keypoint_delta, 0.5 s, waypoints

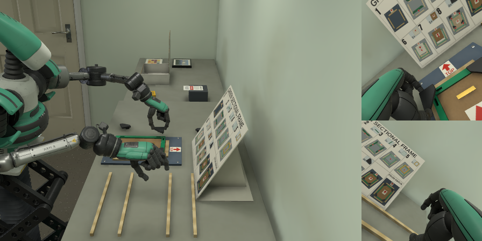R -65 597 957, 47 88 4, 88 -47 7, 35, tips 15 12 124, 15 81 125, 7 43 74, -10 40 66, -22 39 59. L -80 688 1459, -1 100 0, -100 -1 0, 23, tips 14 -20 124, 14 -71 126, 6 -45 63, -10 -43 56, -22 -42 51. Base. Camera 760, 1 41 91, 100 -2 0

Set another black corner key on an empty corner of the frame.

R499499500505499501497503501t500500500i500500500m500500500r500500500l500501500 L504516491515500499484499500t502481496i503518496m500500500r500501500l500500500 B500500500
